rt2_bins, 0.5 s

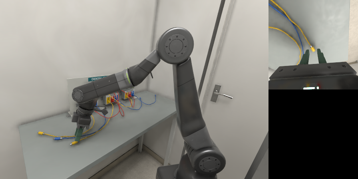R 259 513 894, -7 30 -95, -98 -22 0, 27. Base. Camera -253 387 1298, 92 -23 -31, -22 -97 8

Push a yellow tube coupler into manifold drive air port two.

0 129 128 128 128 128 128 191 128 128 128
